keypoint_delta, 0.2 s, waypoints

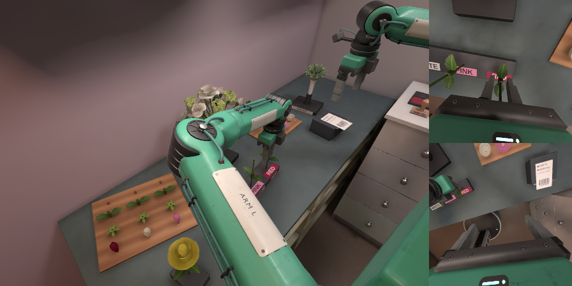R 408 352 640, 0 100 0, 81 0 59, 110. L 183 584 604, 0 100 0, 64 0 77, 27. Base. Camera 687, -2 65 76, 100 3 0

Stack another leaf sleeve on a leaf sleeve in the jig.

R500500500500500500500500500 L500475499 B500500500
